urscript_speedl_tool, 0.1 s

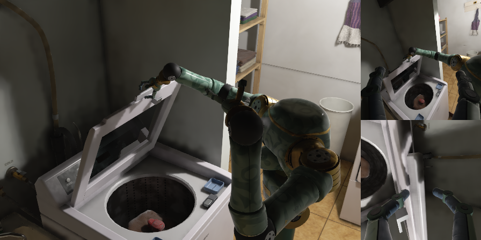R -145 628 1377, -66 66 36, -55 -75 37, 28, tips 0 -19 96, 0 20 97. L 111 372 800, -9 7 99, 96 26 7, 83, tips 0 50 96, 0 -49 97. Camera 2108, 0 48 88, 100 0 0

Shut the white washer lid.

speedl(in_tool([0.000, 0.000, 0.000, 0.00, 0.00, 0.00]), a=5) # right
rq_move(196) # right
set_thumb([0.000, 0.016, 0.000]) # right
set_index([0.000, -0.014, 0.000]) # right
speedl(in_tool([0.000, 0.000, 0.000, 0.00, 0.00, 0.00]), a=5) # left
rq_move(0) # left
set_thumb([0.000, 0.000, 0.000]) # left
set_index([0.000, 0.000, 0.000]) # left
